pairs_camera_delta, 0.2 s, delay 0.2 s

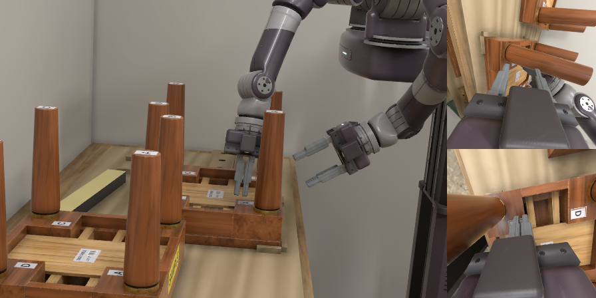R 37 87 1570, -15 99 -8, -99 -14 3, 6. L 168 41 1529, -89 45 5, -45 -88 -14, 50. Base. Camera 1391, 6 -97 -22

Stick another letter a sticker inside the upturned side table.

R: position x=+5 y=-89 z=+5 rotation rx=+0.5 ry=+0.0 rz=+0.0 grip=+44 | L: position x=-31 y=-28 z=-90 rotation rx=+0.8 ry=-2.5 rz=+1.4 | base forward=+0 left=+0 turn_left=+0.0
